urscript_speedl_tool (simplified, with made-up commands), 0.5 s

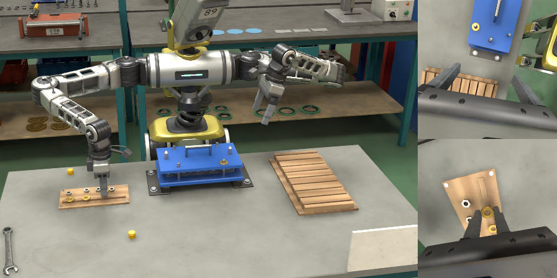R -328 959 1527, 0 100 0, 17 0 -99, 27. L 176 769 1699, -31 95 -6, -17 0 99, 110. Base. Camera 1002, 0 45 89, 100 -1 0

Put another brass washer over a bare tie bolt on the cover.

right: speedl(in_tool([0.171, -0.016, -0.109, 0.00, 0.00, 0.00]), a=5)
right: rq_move(254)
left: speedl(in_tool([0.000, 0.000, 0.000, 0.00, 0.00, 0.00]), a=5)
left: rq_move(1)
set_base([0.000, 0.000, 0.000])
